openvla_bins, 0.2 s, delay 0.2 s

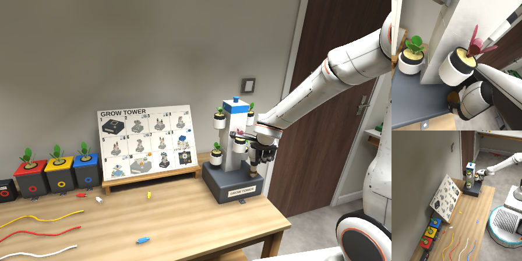R 246 169 890, -3 92 40, 29 -37 88, 17, tips 22 41 177, 21 95 178, 9 64 99, -14 59 88, -31 58 79. Base. Camera 616, 3 -92 -39

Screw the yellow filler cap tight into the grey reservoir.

128 128 128 128 128 128 35 116 132 128 141 124 128 128 128 128 128 128 128 128 128 128 128 128 128
